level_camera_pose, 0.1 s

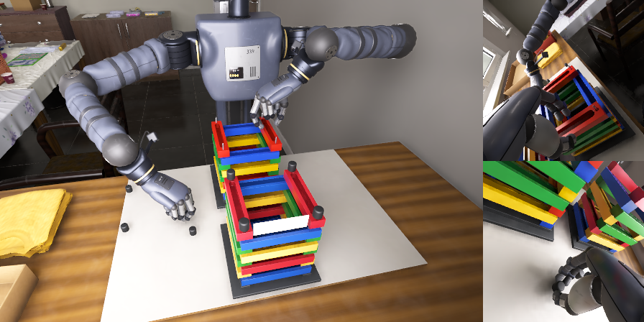R -164 536 477, 0 100 0, 97 0 -24, 14, tips 15 32 124, 23 61 126, 6 61 125, -10 40 66, -22 39 59. L 72 357 638, -2 100 -2, 98 3 20, 30, tips 16 -25 124, 24 -69 125, 6 -69 125, -10 -42 56, -22 -42 51. Base. Camera 564, 0 61 79, 100 0 0
R459634369500600500597500476014t500500500i500500500m500500500r500500500l500500500 L518589409498600498598503520030t500500500i500500500m500500500r500500500l500500500 B500500500

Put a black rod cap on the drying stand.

R459634370500600500597500476000t500501500i500499500m500499500 L524586407498600499595502532041t500506500i500494500m500494500r500501504l501503503
